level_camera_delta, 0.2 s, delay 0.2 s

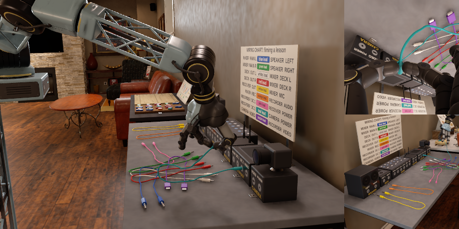R 115 294 931, 17 90 39, -80 -10 58, 4, tips 0 -16 159, 30 95 176, 0 11 161, -30 94 176. Camera 469, -1 20 98, 100 3 0

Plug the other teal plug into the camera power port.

R497501422499506499496t500510494i500500500m500485491r500500500
